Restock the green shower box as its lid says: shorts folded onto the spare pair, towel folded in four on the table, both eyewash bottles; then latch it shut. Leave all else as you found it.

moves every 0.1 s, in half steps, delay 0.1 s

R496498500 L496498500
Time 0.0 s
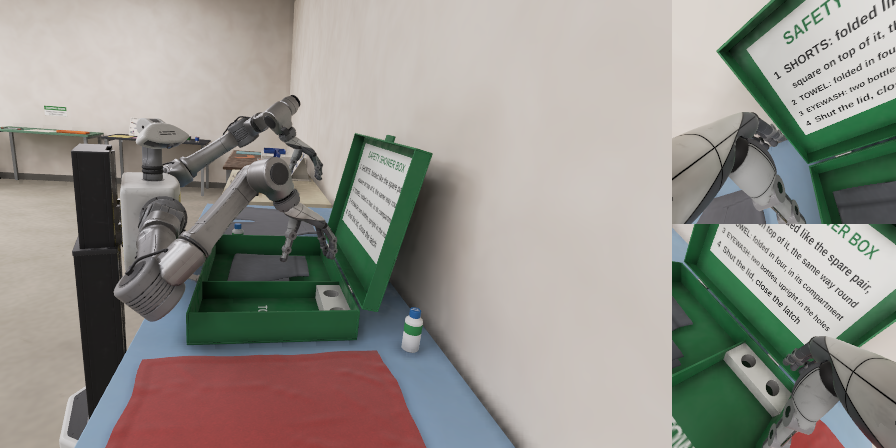C515 R489584492500600500590500544104t509490633i525612635m507613635r489613631e414589437 L476553617500600500410500456104t509510633i525388635m506387635r489387631e405522676

R496494500 L496494500
R498482500e500482500 L496482500e502486498
R498464502e500466500 L498466502e502468498
R496450502e502454500 L496452502e502458496
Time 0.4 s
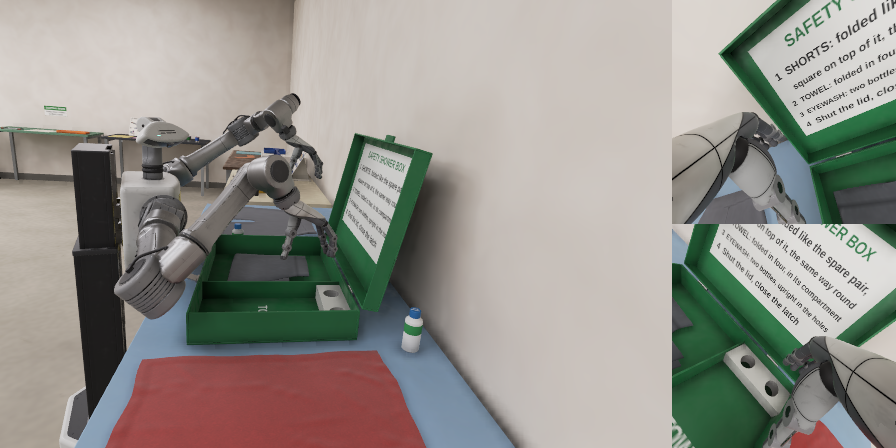C515 R489581492500600500590500544104t509490633i525612635m507613635r489613631e414587437 L476551616500600501410500456104t509510633i525388635m506387635r489387631e405521676

R496448502e504454502 L496450500e502458496
R498452500e502456502 L496450500e504458496
R498454500e500456500 L498454500e504458498
R496452500e500454500 L498454500e502458498
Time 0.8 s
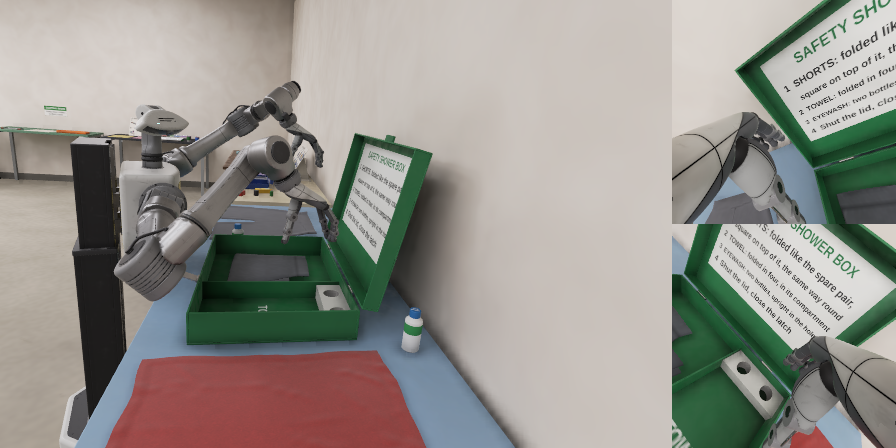C515 R489571492500600500590500544104t509490633i525612635m507613635r489613631e415577437 L476540617500600501410500456104t509510633i525388635m506387635r489387631e405511676

R496454502e500456500 L496456502e502458496
R496458502e500458500 L496458502e502460498
R498460500e500460500 L496460500e504462498
R498468500e496466500 L496468500e506464500
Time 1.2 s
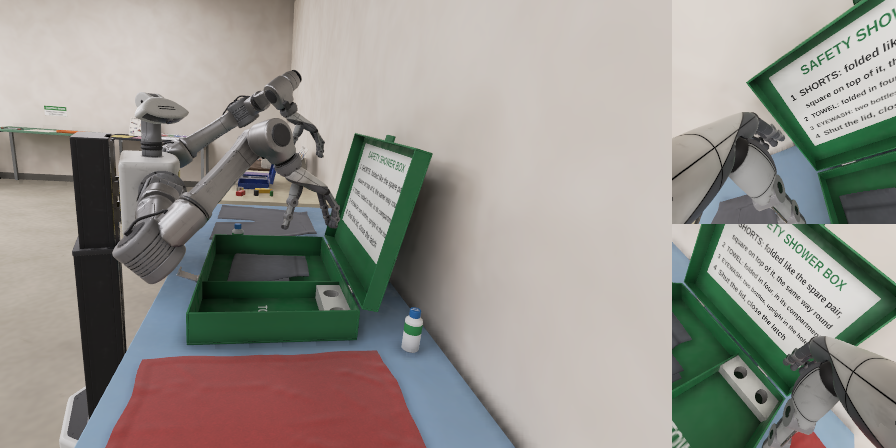C515 R489562492500600500590500544104t509490633i525612635m507613635r489613631e415568437 L476531617500600501410500456104t509510633i525388635m506387635r489387631e405502676

R496482500e496480498 L496484500e504480502
L498494502
hold
hold
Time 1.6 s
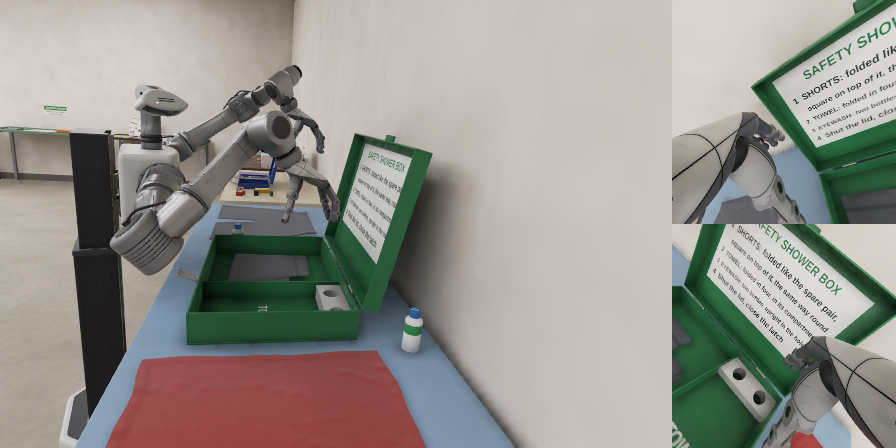C515 R489559492500600500590500544104t509490633i525612635m507613635r489613631e414564437 L476528617500600501410500456104t509510633i525388635m506387635r489387631e405497676

hold
hold
B501504504
B504511514
B507521525
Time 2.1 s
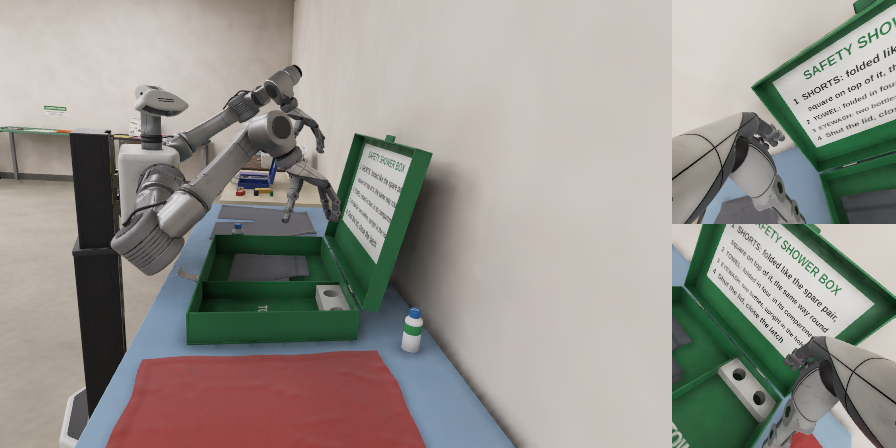C515 R489559492500600500590500544104t509490633i525612635m507613635r489613631e414564438 L476528617500600501410500456104t509510633i525388635m506387635r489387631e405497677

B509531536
B512540547
R494494506 L492498506 B514547557
B515554564
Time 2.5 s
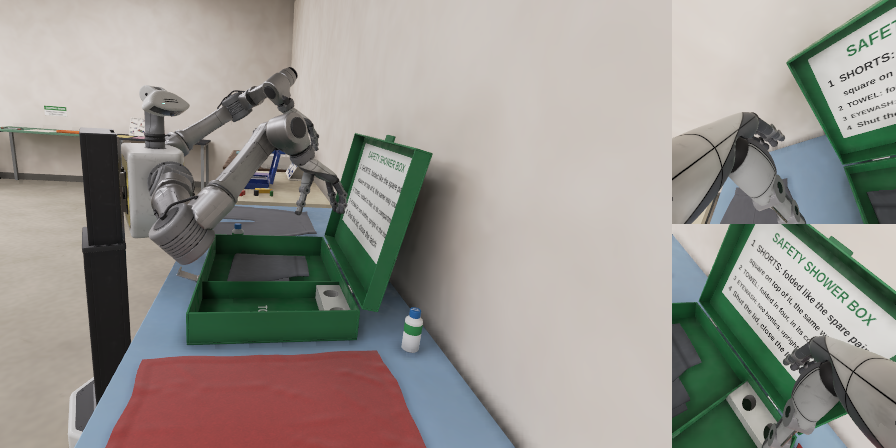C515 R495559521500600500585500553104t509490633i525612635m507613635r489613631e426563459 L468528644500600501415500447104t509510633i525388635m506387635r489387631e391497696

B516559570
B517563575
B517566579
B517567580
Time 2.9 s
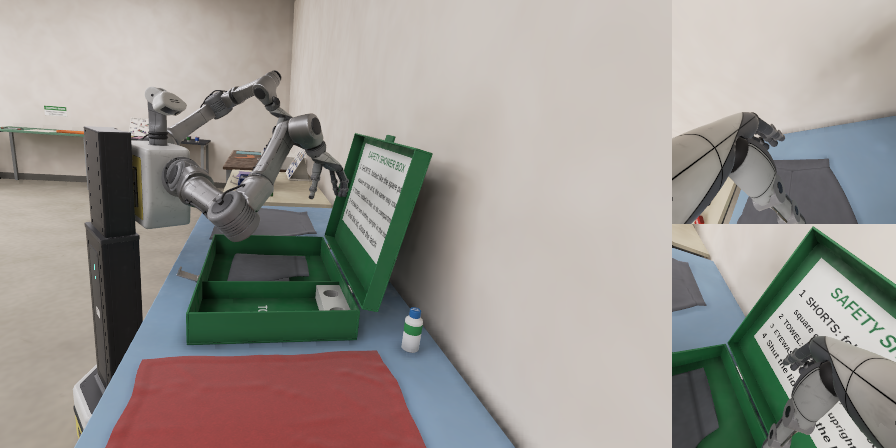C515 R497559571500600500574500568104t509490633i525612635m507613635r489613631e442563504 L449529687500600501426500433104t509510633i525388635m506387635r489387631e359497729

B517566579
B517564577
B516561573
B515556566
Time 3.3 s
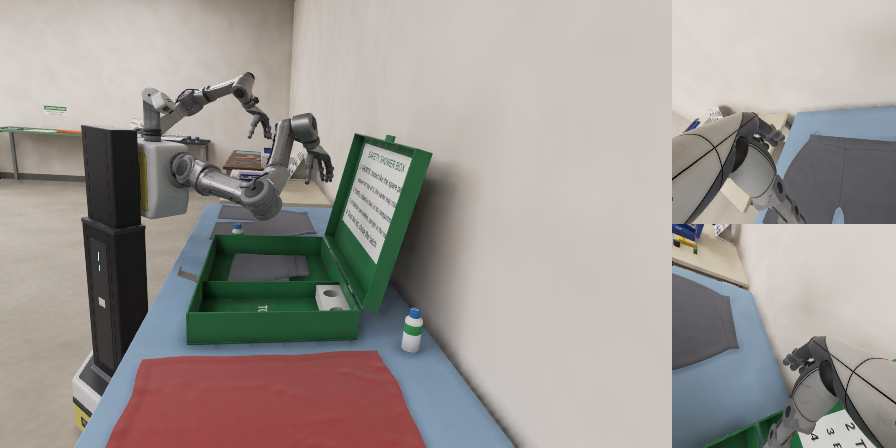C515 R486559636500600500556500583104t509490633i525612635m507613635r489613631e448564557 L412529738500600500444500417104t509510633i525388635m506387635r489387631e316497756

B514549559
B512541550
B510533540
B508524529
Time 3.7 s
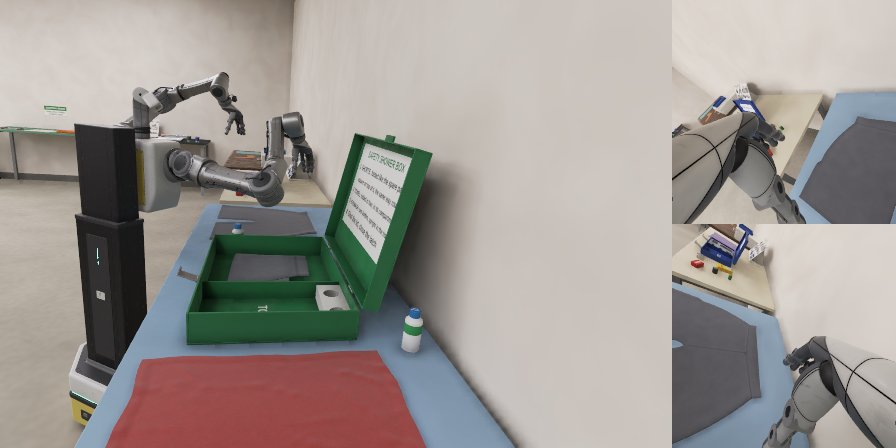C515 R466558685500600499539500592104t509490633i525612635m507613635r489613631e445564598 L374528771500600500460500408104t509510633i525388635m506387635r489387631e279497770

B505514517
hold
hold
hold
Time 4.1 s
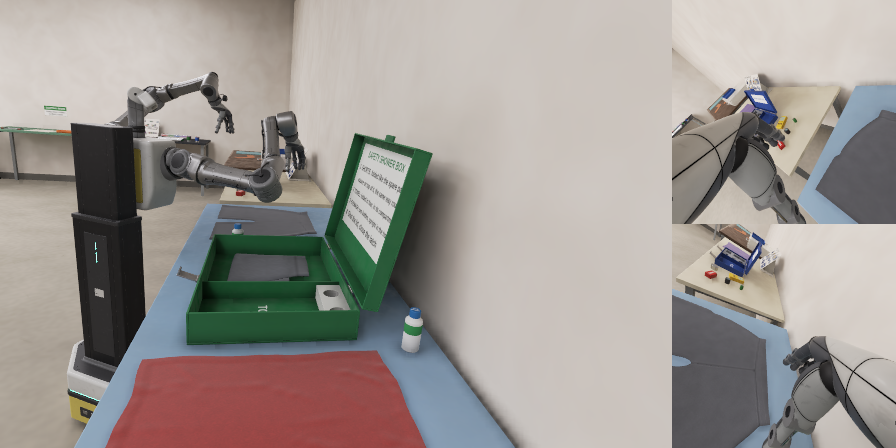C515 R456558704500600500532500595104t509490633i525612635m507613635r489613631e442564611 L358528782500600500467500405104t509510633i525388635m506387635r489387631e267497774

hold
hold
hold
hold
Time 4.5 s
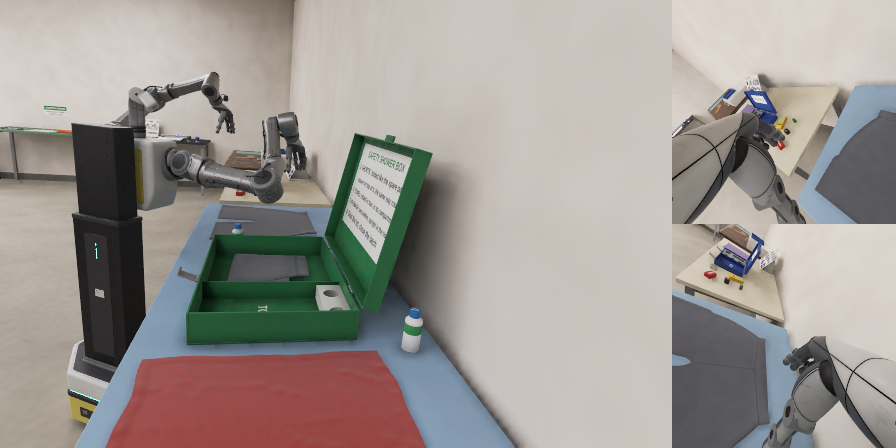C515 R457559703500600500532500595104t509490633i525612635m507613635r489613631e442563611 L359528782499600500467500405104t509510633i525388635m506387635r489387631e267497774

hold
hold
hold
R497500516500498500500t500501500r500499500 L496510504500498500500t500499500i500501500r500501500
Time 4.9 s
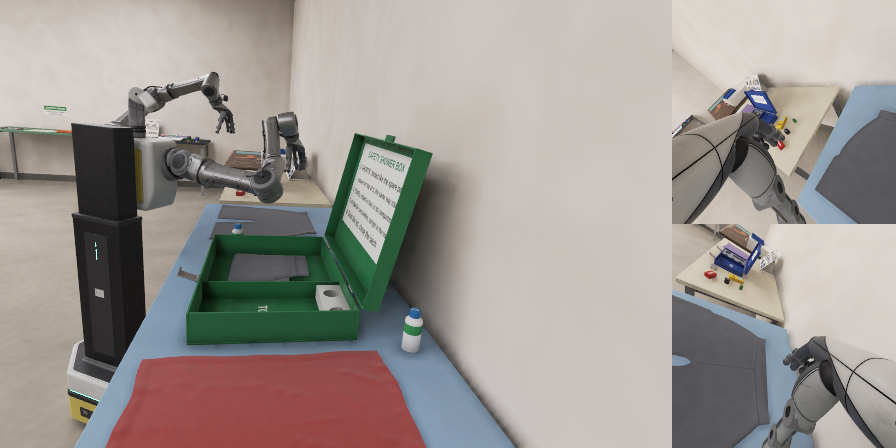C515 R457559703500600500532500595104t509490633i525612635m507613635r489613631e442563611 L359528782499600500467500406104t509510633i525388635m506387635r489387631e267497774

R498502536500496500500t500506502i500497501m500498500r500497500 L496524508500494500500t500493502i500504501m500502500r500503500
R501506552500494500500t500501500i500499500m500499500r500499500 L497536512500492500500t500498500i500501500m500501500r500501500
R503510558500492500500t500503500i500496500m500495500r500496500 L497542514500492500500t500497500i500503500m500504500r500504500
R504512566502490498500 L497548514500490500500t500496501i500503501m500501500
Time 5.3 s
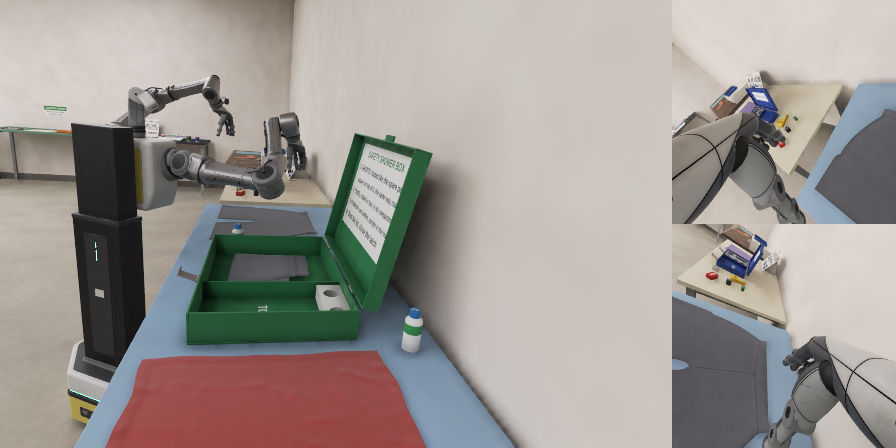C515 R457560710500600499530501595101t509494634i525610636m507612635r489611631e444559614 L359533783499600500471500404100t509506634i525390635m506389635r489389631e267499775

R502516572502490498500t501504500m500495500r500495500 L497552514500488500500t500485502i500509502m500505500r500506500
R502520576502490500500t501504500m500496500r500496500 L497558518500488500500t500498500i500502500m500502500r500502500
R505524580504488500500t501504500i500502498m500495500r500495500 L495564520500488498500t500501499i500502499m500505500r500504500
R505530584504488500500t501504500i500505498m500495500r500495500 L495568518500486498500t499504498m500505500r500504500
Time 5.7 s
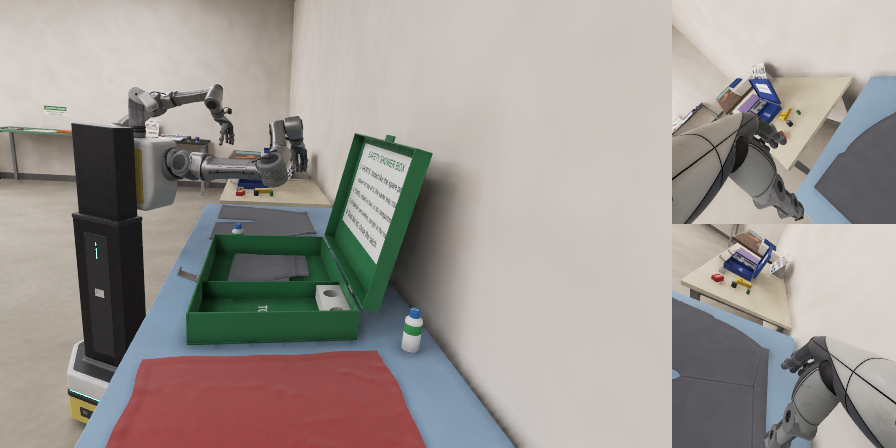C515 R458563723500600498523502597093t510496634i524603637m506607635r489607631e446548621 L359543786499600500477500403087t511498636i525396637m506392635r489393631e268503778

R505532586504488498500t500510501i500503499m500497500r500498500 L497570518502484500500t500500499i500502499m500505500r500505500
R505536584504486498500t500501500i501509498r500499500 L497574518500484500500t500498500i500504500m500505500r500505500
R507540582504486500500t500503500i501505498m500497500r500496500e461352588 L497578518500486500500t501496500i500505500m500505500r500505500
R509544582504488500500t500502500i501501498m500495500r500495500e458378611 L495578518500484500500i500506500m500505500r500505500
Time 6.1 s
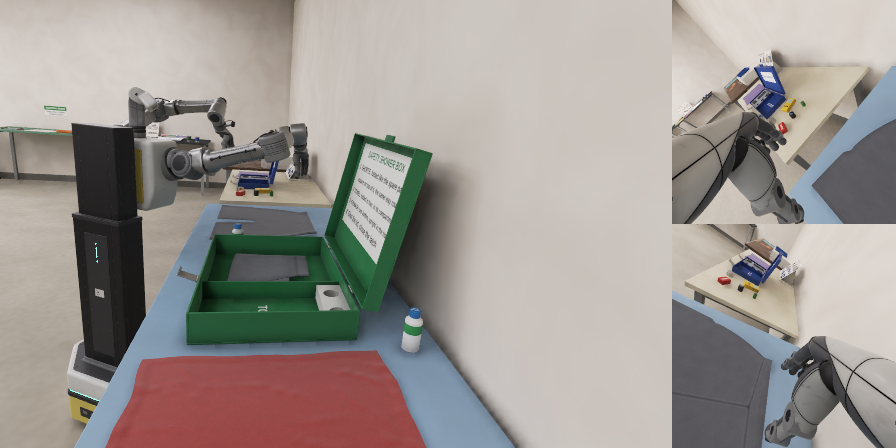C515 R460572744500600498512502599082t511504634i524603637m506602635r489602631e444525632 L359560791500600500489500401086t510500634i525398635m506398635r489399631e270510781

R507550582504486498500i500495499m500494500r500494500 L495578516502484500500t501495500i500505500m500505500r500505500
R507552580504486498500t501504500m500495500r500495500 L497580516502484500500i500505500m500505500r500505500
R506556576504486500500t501504500i500494499m500495500r500495500 L499580514500484500500t501495500i500505500m500505500r500505500
R504558572504486500500t501507500i500492500m500495500r500495500 L497580514500484500500t501493500i500505500m500505500r500505500
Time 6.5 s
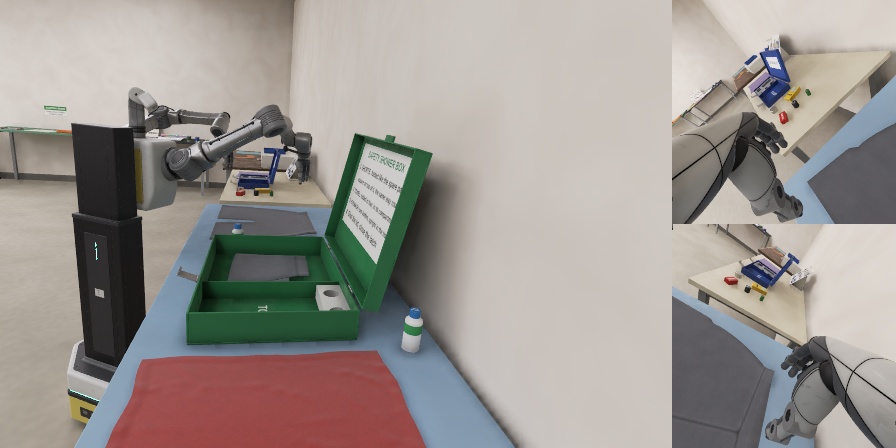C515 R462582761500600499502501600076t511506634i525601636m506596635r489596631e437507656 L359578796500600500501500400074t511495634i525405635m506405635r489405631e273519784

R504558568502486500500t501504500i500490500m500494500r500495500 L497578512500484500500t501495500i500505500m500505500r500505500
R504558562502486500500t501505500i500490500m500495500r500495500e495540592 L495576512500484498500t501496500i500505500m500505500r500505500
R503558554502488500500t501504500i500490500m500495500r500495500e476524606 L495574510500484498500t501495500i500505500m500505500r500505500
R498544540504490498500t501506500i500491500m500495500r500495500e465508596 L494570508502486500500i500505500m500505500r500505500
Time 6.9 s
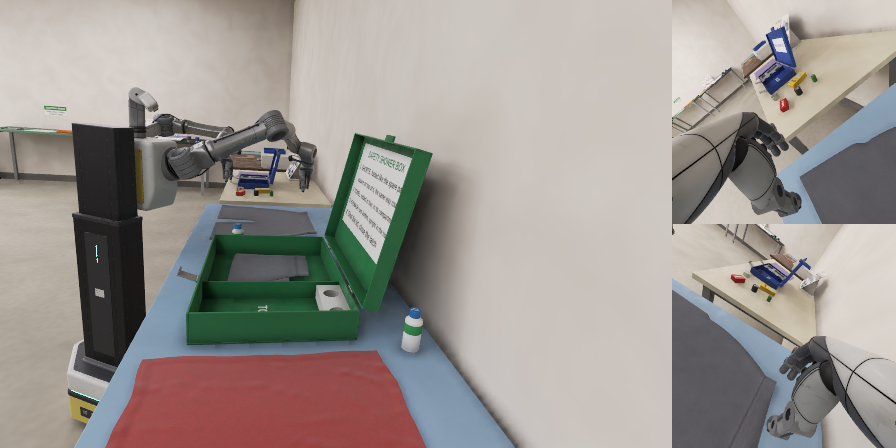C515 R464595776499600499491501600061t512512634i525590636m506589635r489589631e437513676 L359595799500600500513500401062t512489634i525411635m506411635r489412631e277528785

R495518522t501503500i500496500m500495500r500495500e477504555 L496562506502488500500t501496500i500505500m500505500r500504500
Rt501503500i500497500m500495500r500495500 L496536502t501496500i500504500m500504500
Rt500501500i500498500m500499500r500497500 Lt501496500
Rt500509499i500493499m500498500 L498498496500500500500t500494500i500504500m500502500
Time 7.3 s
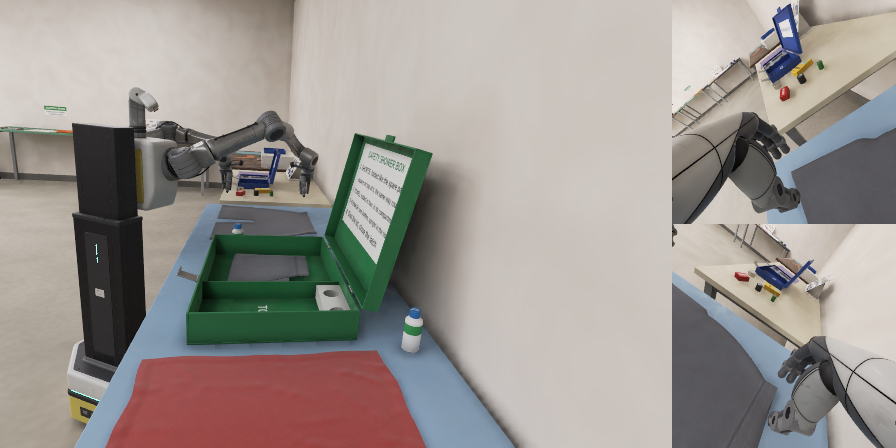C515 R464602782500600500487500599049t513517634i525583636m506583635r489583631e432513688 L358608801500600500522500402051t513484634i525417635m506417635r489417631e280536786

Rt500501500i500499500m500499500 L496498500t501487498i500508499m500504499
Rt500502500i500500499 Lt499500500i501500500m501500500
Rt500498500i500503500 Lt499503500i500497500m500499500
R496494498 L496496498
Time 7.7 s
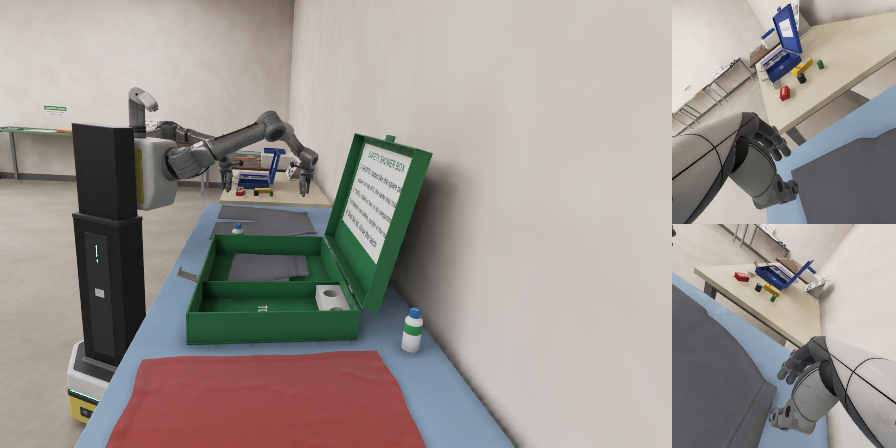C515 R464601782500600500487500599043t514521634i525579635m506581635r489582631e432513688 L358608801500600500522500402037t515474633i525423635m506420635r489417631e280536786

R494494496
L496496498
hold
hold
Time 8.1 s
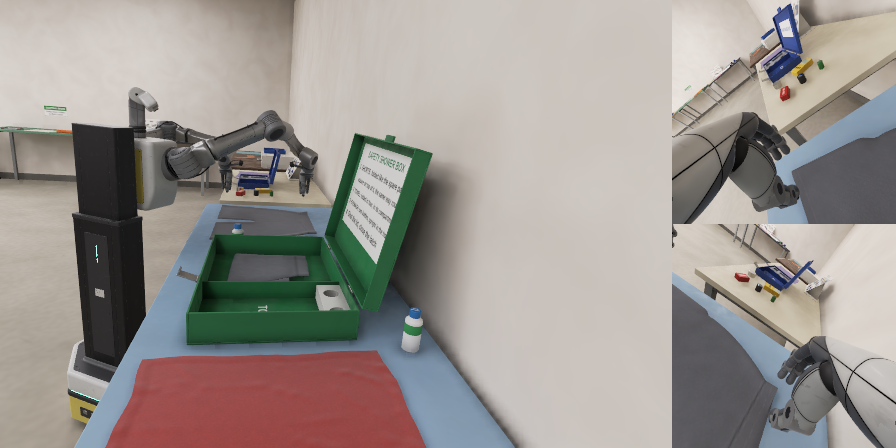C515 R464601782500600500487500599045t514520634i525581635m506581635r489582631e432513687 L358608801500600500522500402046t514480634i525418635m506418635r489417631e280536786

R495492484
R490488469500502500500e512494467
R489482453e519492447
R487480443500502500500e520492435
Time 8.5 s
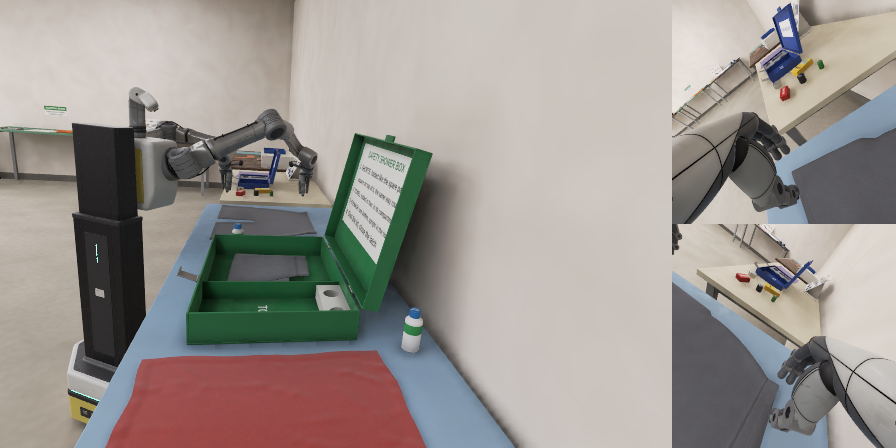C515 R463600778500600500488500599045t514520634i525581635m506581635r489582631e433511684 L358608801500600500522500402046t514480634i525418635m506418635r489417631e280536786

R486476437500504500500e516488429
R486476431e508484427
R484474425498504500500e504480426
R481474421498504500500e501482422
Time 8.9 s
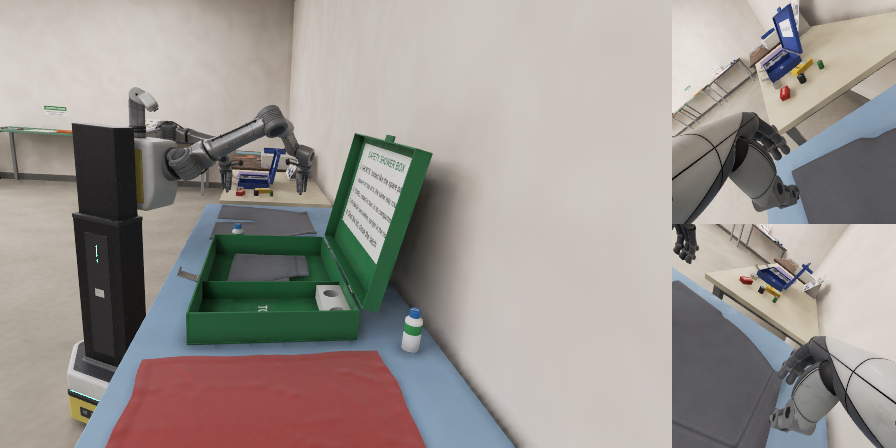C515 R461596764500600501490499600045t514520634i525581635m506581635r489582631e436508667 L358608801500600500522500402046t514480634i525418635m506418635r489417631e280536786

R481472419498504500500e497484420
R483474419498504500500
R484474423498504500500
R484476425498504500500e480480439
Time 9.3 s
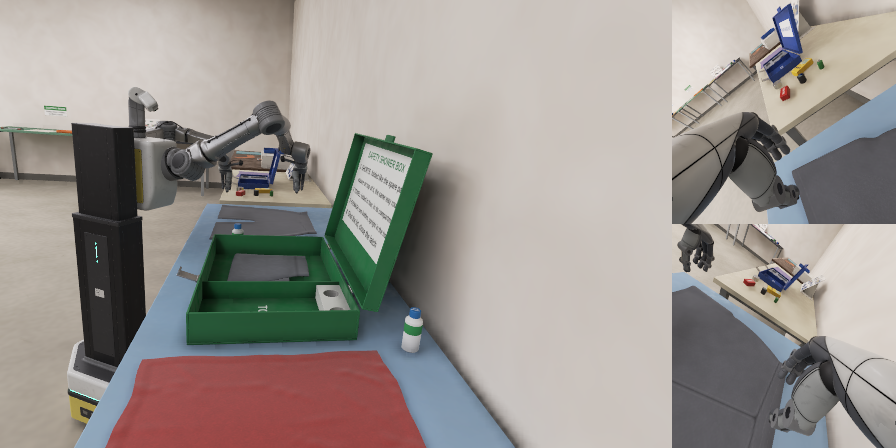C515 R458590747500600501493499600045t514520634i525581635m506581635r489582631e436504648 L358608801500600500522500402046t514480634i525418635m506418635r489417631e280536786

R486478431496504500500
R486478439496504500500
R489482449
R494486460498502500500
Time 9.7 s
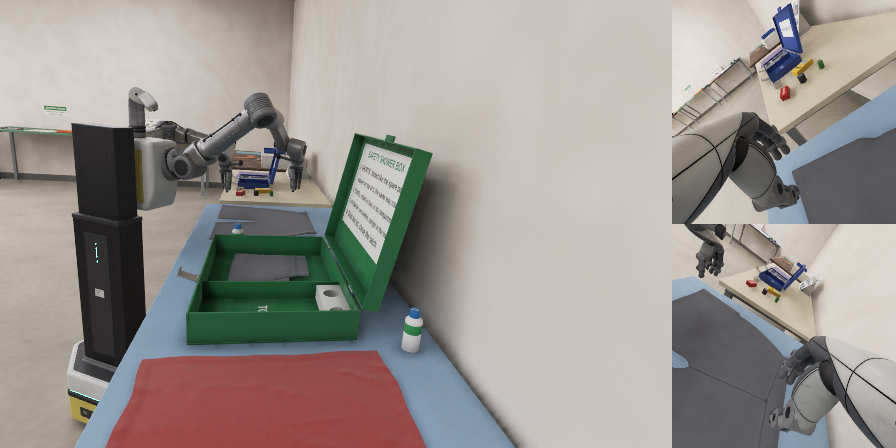C515 R455586734500600501496499600045t514520634i525581635m506581635r489582631e430498636 L358608801500600500522500402046t514480634i525418635m506418635r489417631e280536786

R497492476 L498498498
R499494490
hold
R498496498
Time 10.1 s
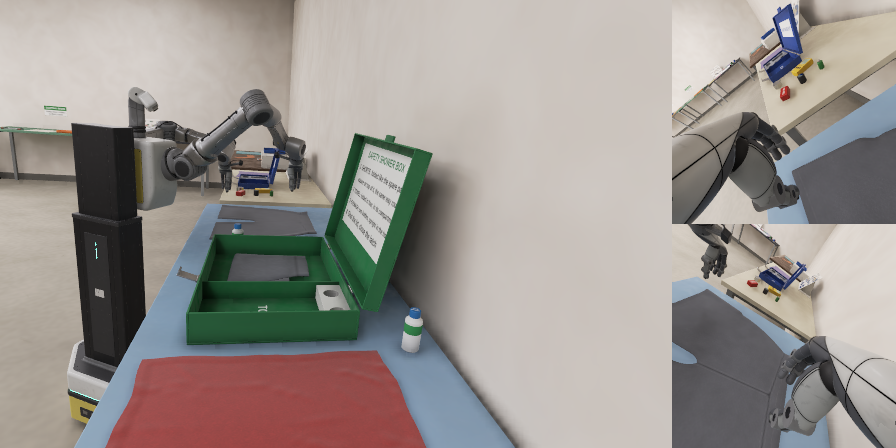C515 R454585730500600500497500600045t514520634i525581635m506581635r489582631e427496632 L358608801500600500522500402046t514480634i525418635m506418635r489417631e280536786

hold
R502496498
R512496501502502500500
R526498506506502502500e526534493
R539502510508502502500e539556486
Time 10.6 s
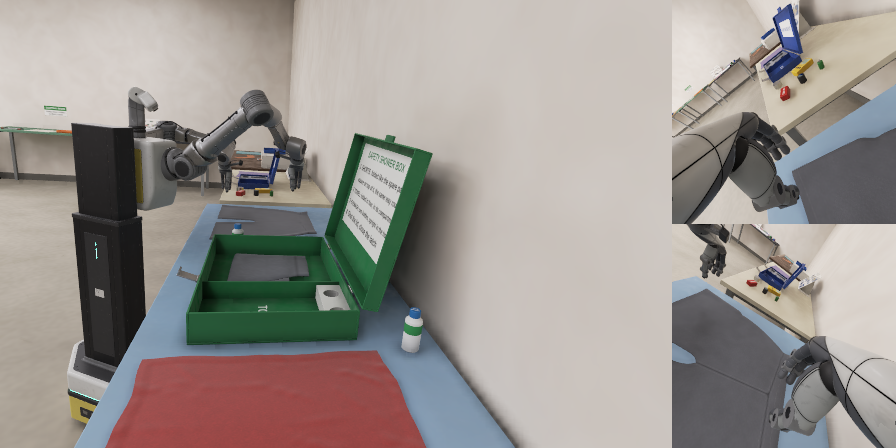C515 R456585730500600501498499600045t514520634i525581635m506581635r489582631e427497632 L358608801500600500522500402046t514480634i525418635m506418635r489417631e280536786

R551508515510502501500e549572487
R557518523510502503500e556588495
R558530533510502503500e560602507
R555542545508500504500
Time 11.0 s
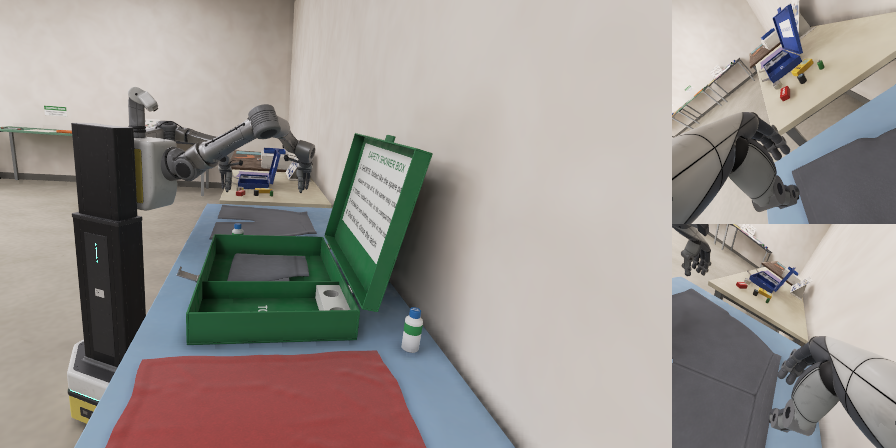C515 R466587734497600508499492600045t514520634i525581635m506581635r489582631e436510630 L358608801500600500522500402046t514480634i525418635m506418635r489417631e280536786

R546552561506498504500e561620543
R534562576502496504500e554622563
R517566593500494502500e543612584
R500564606498490498500e532598604
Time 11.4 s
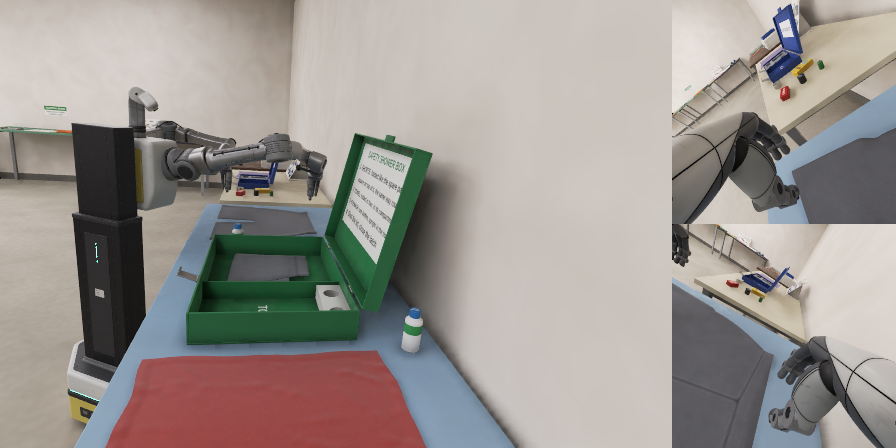C515 R476597745494599512499488599045t514520634i525581635m506581635r489582631e449534638 L358608801500600500522500402046t514480634i525418635m506418635r489417631e280536786

R482556613496488496500e521588615
R469548614494488494500e509574620
R460538608491488490500e499552616
R458524599493488490500e490534609
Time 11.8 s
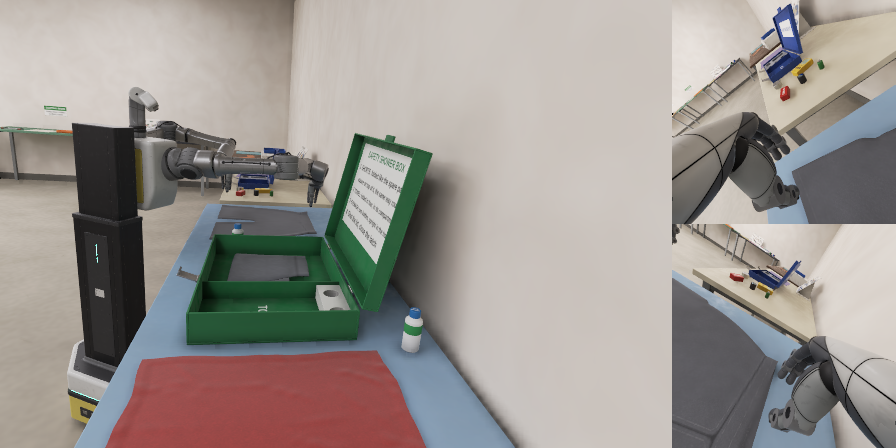C515 R476611768492599508491492599045t514520634i525581635m506581635r489582631e453553661 L358608801500600500522500402046t514480634i525418635m506418635r489417631e280536786

R459512585493490490500
R464506566495492490500
R472502544498494492500
R485498521500496494500
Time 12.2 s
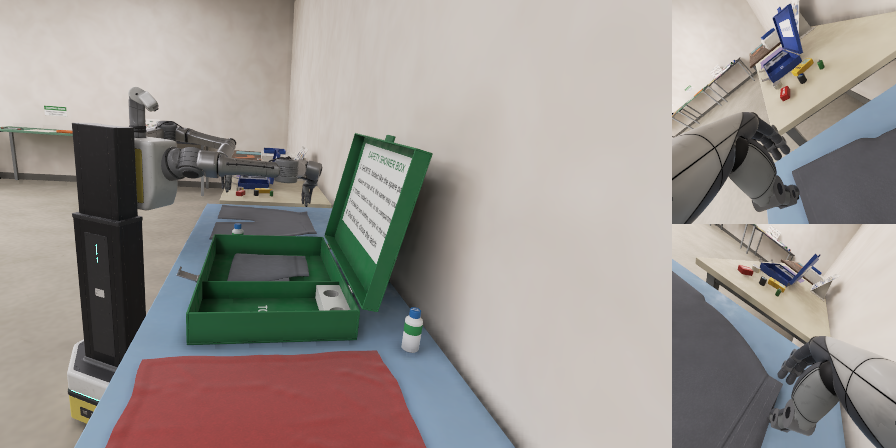C515 R467617789498600500482499598045t514520634i525581635m506581635r489582631e451558680 L358608801500600500522500402046t514480634i525418635m506418635r489417631e280536786

R494498506
hold
hold
R496502498 L498510500t500499500
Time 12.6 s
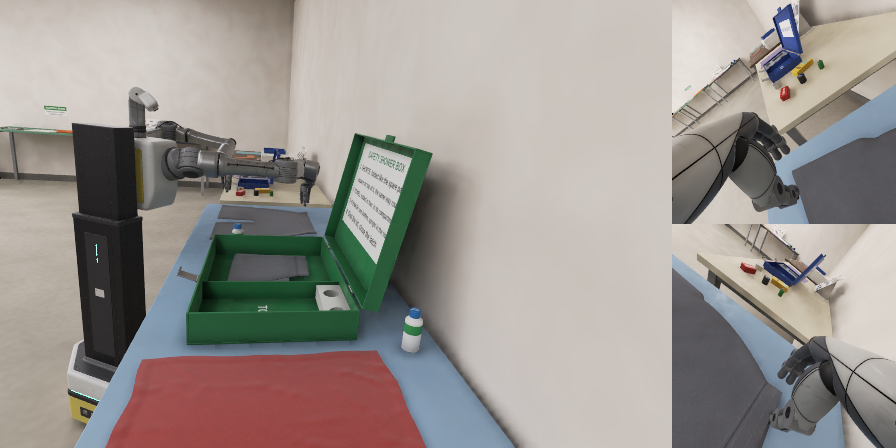C515 R466617792500600500480500598045t514520634i525581635m506581635r489582631e450559683 L358608801500600500522500402046t514480634i525418635m506418635r489417631e280536786

R496508498 L498520500m500501500r500501500
R498514498 L498530500
R500518498 L498536500
R498520500 L498542500
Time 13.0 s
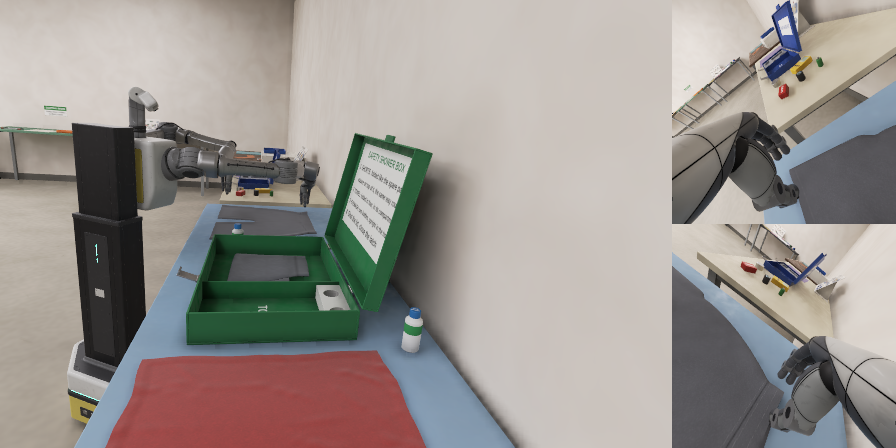C515 R466619792500600500480500598045t514520634i525581635m506581635r489582631e450560683 L358612801500600500522500402045t514480634i525418635m506419635r489418631e280538786

R496520500 L498544500
R496520500 L498542502
R498518498 L496540502
R498514498 L496532500
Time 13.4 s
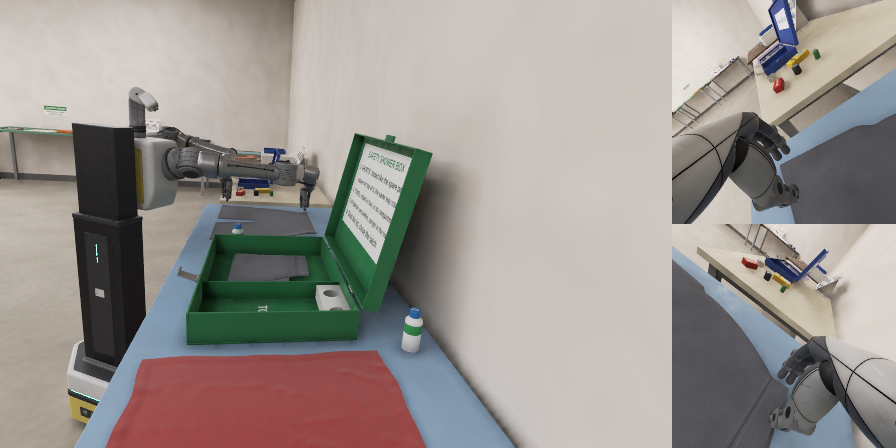C515 R466624793500600500480500598045t514520634i525581635m506581635r489582631e450563684 L358622801500600500522500402045t514479634i525418635m506419635r489418631e282544786

R498510498 L498524498
R498504498 L498512498
hold
hold
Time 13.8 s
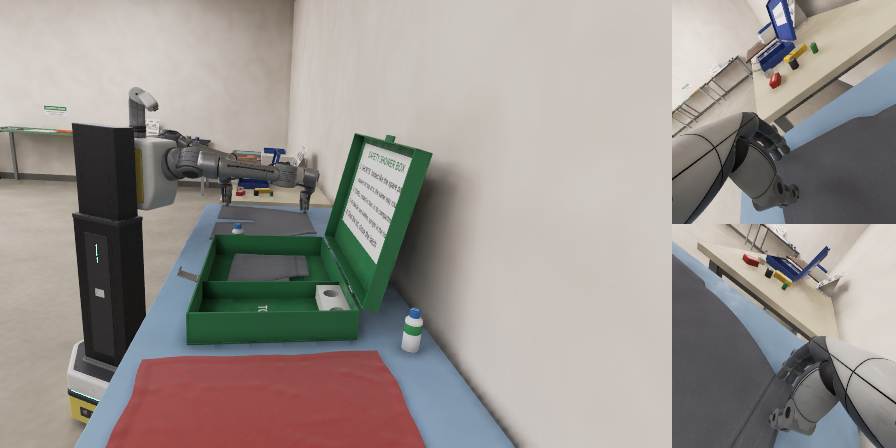C515 R466627793500600500480500598045t514520634i525581635m506581635r489582631e450564684 L358628802500600500522500402045t514479634i525418635m506419635r489418631e282547786

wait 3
L500498498
hold
L498498498
hold
hold
R496502498 L498502498
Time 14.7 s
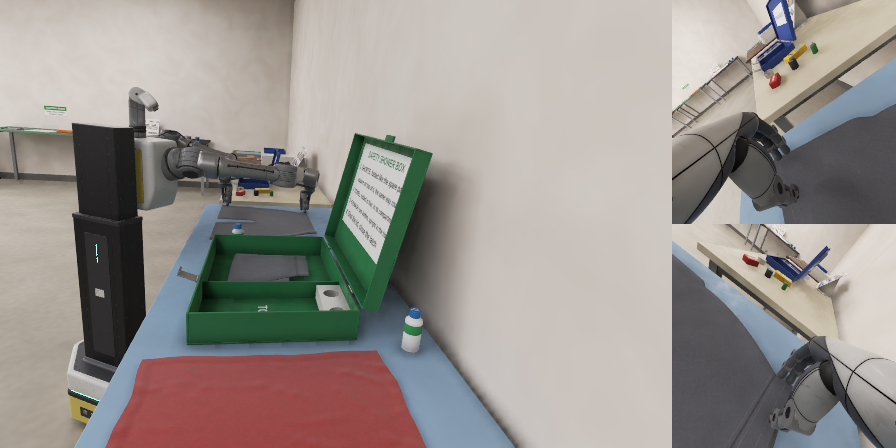C515 R466627793500600500480500598045t514520634i525581635m506581635r489582631e450564684 L358627801500600500522500402045t514479634i525418635m506419635r489418631e282547786

R496506498 L498504498
R496510498 L498508498
R494510498 L498510500
R494512498 L498510500
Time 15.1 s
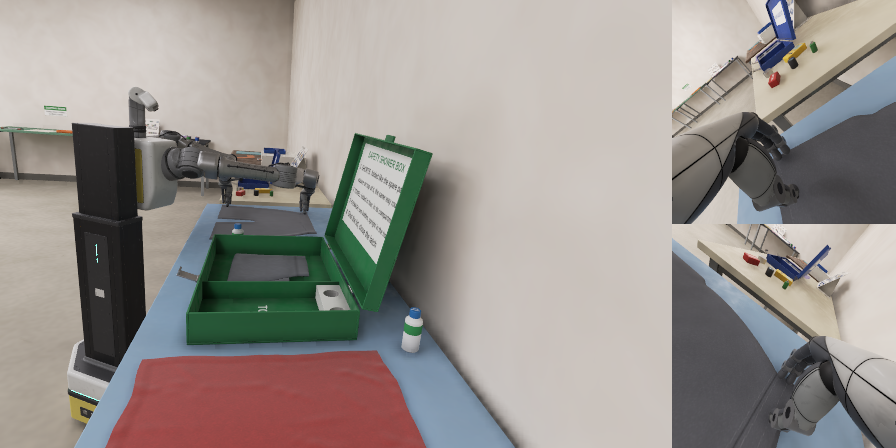C515 R466629793500600500480500598045t514520634i525581635m506581635r489582631e449565684 L358629801500600500522500402045t514479634i525418635m506419635r489418631e283548786

R494512498 L496510498
R494510496 L496508498
R496506496e499500510 L498506498
R498502498
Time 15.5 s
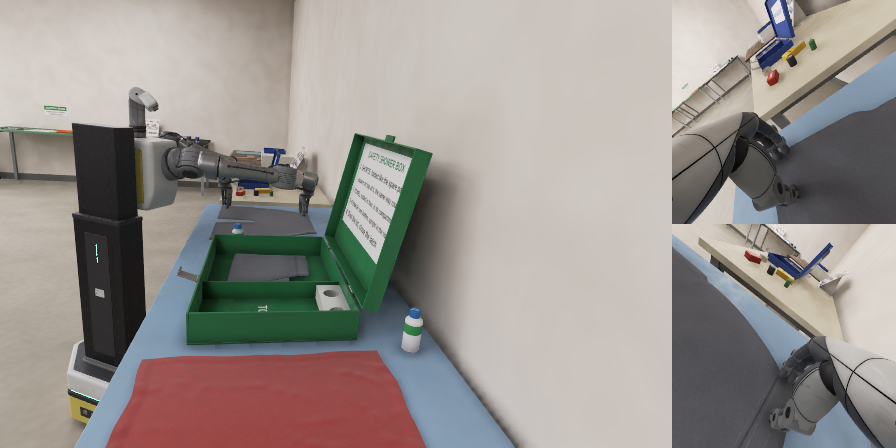C515 R465631792500600500480500598045t514520634i525581635m506581635r489582631e449566684 L358631802500600500522500402045t514479634i525418635m506419635r489418631e283549786

hold
hold
hold
R496502498i500501500 L498502500
R496504498 L498504500
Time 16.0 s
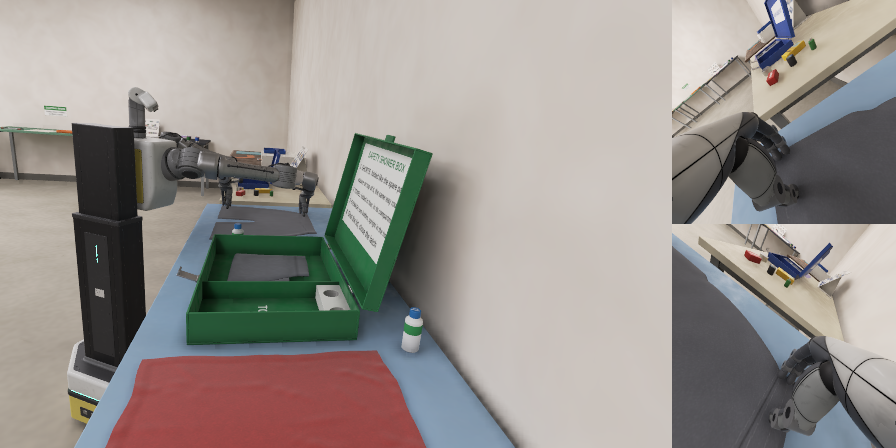C515 R465632792500600500480500598045t514520634i525581635m506581635r489582631e449565684 L358632801500600500522500402045t514479634i525418635m506419635r489418631e283550786

Lm500499500
Rt500500501
hold
Li500501500m501499501
Rm501501500
R498504498502500502500i500501501 L498502498502500500500
R498504498504500502500t500502500i500499501m500499501r500498500 Lt500499500m500501500r500502500
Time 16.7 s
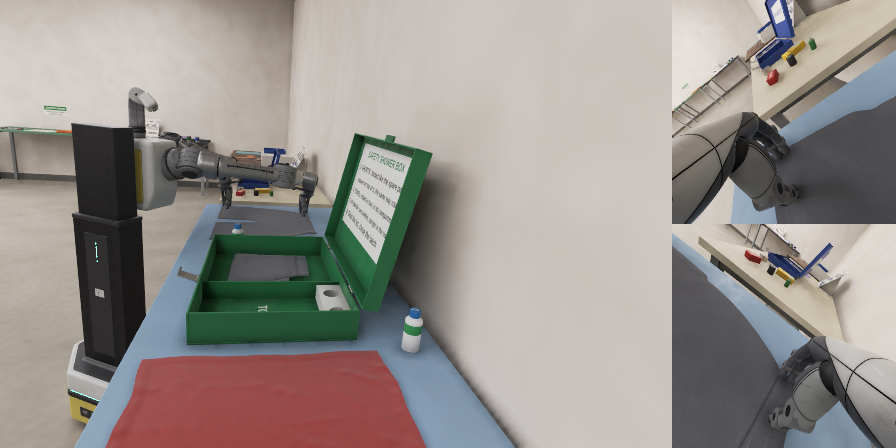C515 R465632792500600500480500598044t514521635i525581635m506581635r489582631e449566685 L358632802500600500522500402044t514480634i525419635m507419635r489418631e283550786

R498504496t500505499i500499500m500499500r500495500 L498502496502500500500t500496500i500502500r500504500
R498504494t501513498i500494499m500496500r500494500 L500502494t501484497i500508499m499504499r500506500
R498504492t502524494i499488497m500493498r500495500 L500502494t503470492i499516497m499509498
Rt503532490i499483496m499491498 L500502494t505458484i498524493m499513496r500504500
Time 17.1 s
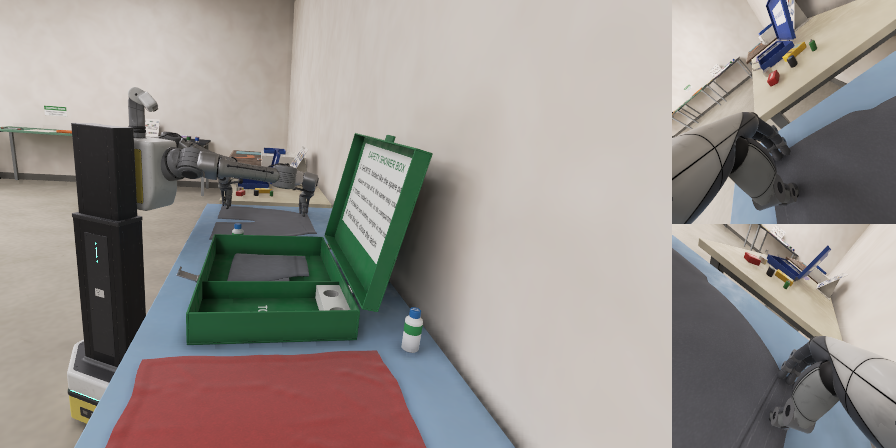C515 R465632792500600502480498598040t514524634i525579635m507580635r489578631e450566683 L358632801500600502522502402038t514476634i525422635m507421635r489422631e284550786

R500502494t503533487i498481495m499489497r500497500 L498500494t503468486i498520494m500513497r500505500
R500500492t501520492m500491498r500496500 L498498494t500485494m500509499r500507500
R499498490t499509497i499491498r500495500 L500498492t499493498i499510498r500507500
R500498492t499506499m500496500r500495500 L500500492t498496500i500509499m500503501r500506500
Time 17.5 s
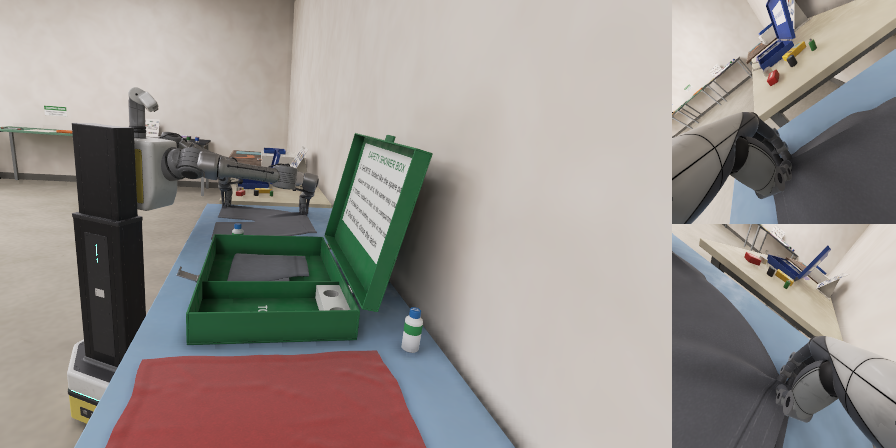C515 R465632791500600502480498598001t519551627i524567633m506569633r489573631e450566682 L358632800500600502522502402000t519449627i524434633m506434632r489428631e284550786

R500500492t499504499i500491498r500495500 L500500492t498499501i500507499r500505500
Rt499504500m500496500r500496500 L500500494t498501502i500506499m500502501r500505500
R500500494t499503500r500496500 L500502494t498503502i500504499
R500500492t499506498i499490497m500495499 L500502494t498501501i499505499r500503500
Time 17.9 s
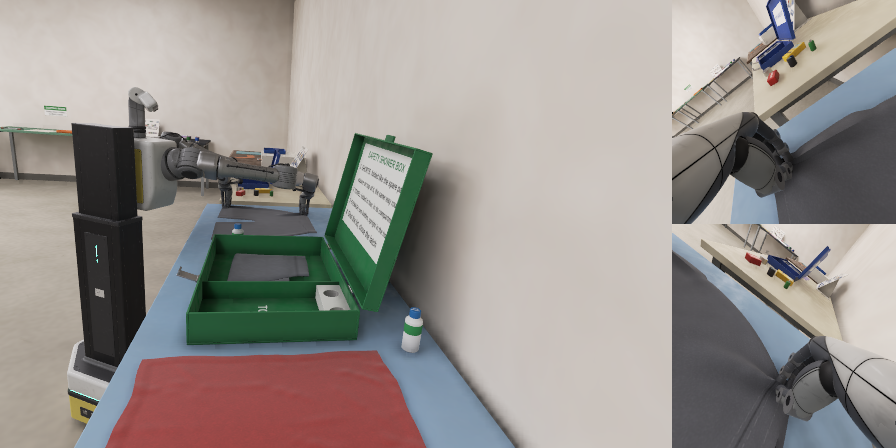C515 R465632790500600502480498598001t519550629i524566634m506567634r489567631e450565681 L359632799500600502522502402000t519451629i524436634m506435634r489435631e285550786

R498500492t500511495i499488496m500494498r500497500 L500500494t499498499i499504499m500503499r500502500
R498500492t501515493i498486495m500493498 L500500492t499494498i499505499
R500500492t502522488i498482493m499491497 L500500492t501485494i499510497m500506498r500501500
R500500492t502525486i498480492m499490496 L498500494t502479491i499513495m500507498
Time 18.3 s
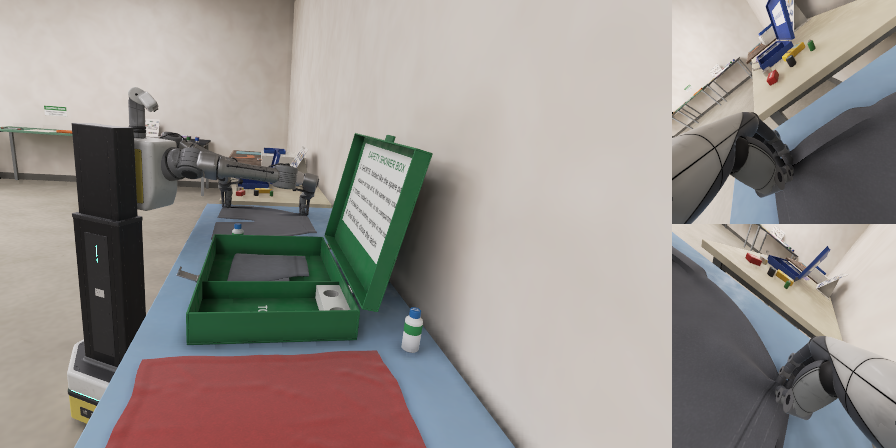C515 R466632789500600502480498598000t519550629i524565634m507566634r489564631e451565680 L359632798500600502522502402000t518454631i524439634m506437634r489438631e285550785

R500500492t503527484i498478491m499489496r500499500 L498500494t503472484i498519491m500510496r500502500
R500500492t503527484i497477491 L500500494t502475485i497518491m500509496r500503500e504514500
Rt503527484i496476490m500489495r500498500 L500500494t502475485i496520491m500508497e506512500
R498502494t503528484m500488495 L498500494t502476485
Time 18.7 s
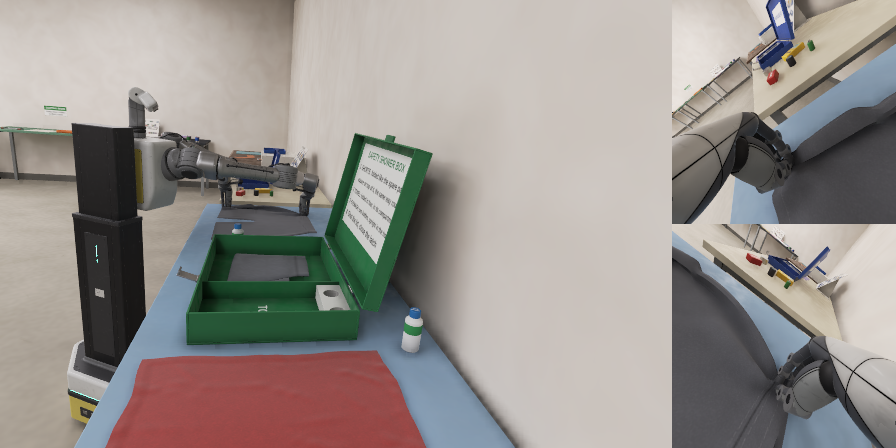C515 R466632788500600502480498598000t519551629i526565635m506564634r489562631e451565679 L359632797500600502522502402000t520445628i524439634m506443632r489440631e285550785

R498502494t503528483i495476489r500498500 L498502496t502476485i501524489r500501500
Rt503528483m499487495r500498500 Lt502476485i499525488m499505498r500502500
Rt503528483i494475490 L498502498t497513507i501501501m500496504r500503500
Rt503528483i495475489 Lt498511507i500503501m500498505r500505500
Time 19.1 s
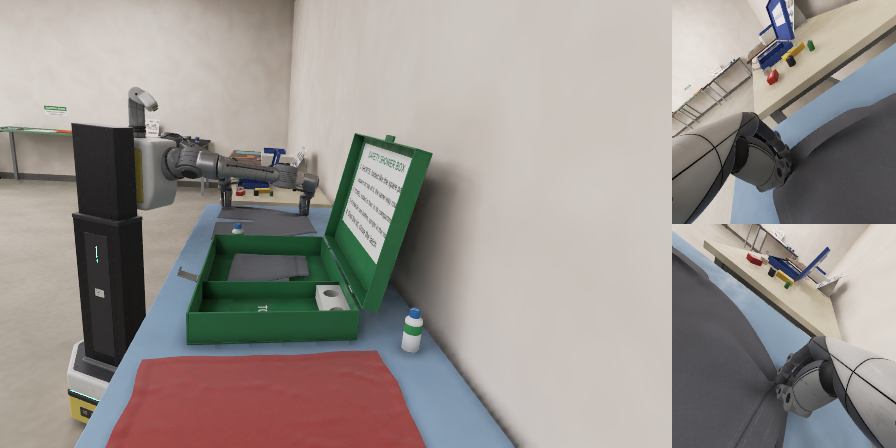C515 R466632787500600502480498598000t519552629i526565635m506563634r489560631e451565678 L359632796500600502522502402000t520444628i525438635m506447631r489443631e285551785

Rt503528483i497474489 Lt498509506m501498504r500505500
Rt503528483i498473488m500489495r500499500 Lt499503503i500506500m500502502
Rt503528483i491477489r500498500 Lt500500502i500507499m500503501
Rt503528483i491477489 Li500508498
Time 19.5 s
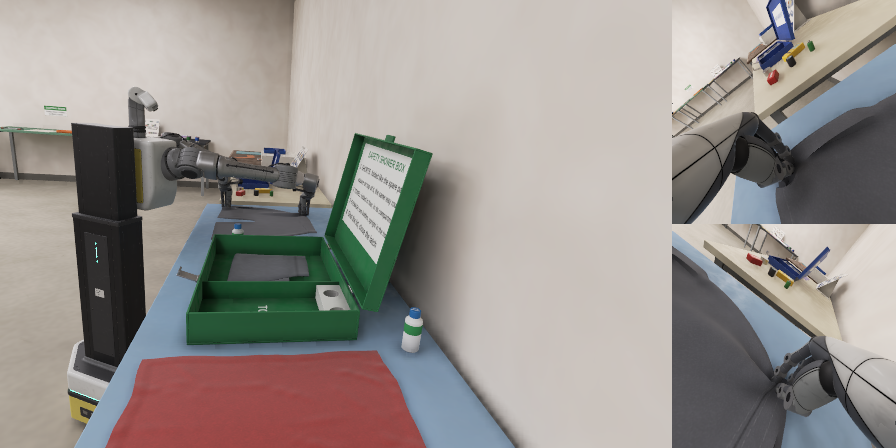C515 R466632787500600502480498598000t520554629i530562635m505561634r489559631e451565678 L359632796500600502522502402000t518450633i525440636m506447635r489448631e285550785

Rt503528483i495474488m501489495 Lt500495498i499509497m500502499
Rt503528483 Lt503477489i496518493m500507496
Rt503528483i494473488m500489495r500499500 Lt505462478i493527488m499512493
Rt503528482m499488494 Lt506458473i492529485m499513492
